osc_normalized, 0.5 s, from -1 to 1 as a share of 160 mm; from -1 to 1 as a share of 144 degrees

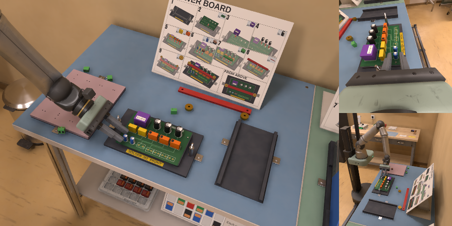R 445 -309 31, 4 -87 -50, -100 -4 0, 21. Base. Camera -4 -616 760, 61 22 -76, 40 -91 6

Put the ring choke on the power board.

[0.023, 0.093, 0.266, 0.050, -0.056, -0.043, 0.61, 0.000, 0.000, 0.000]
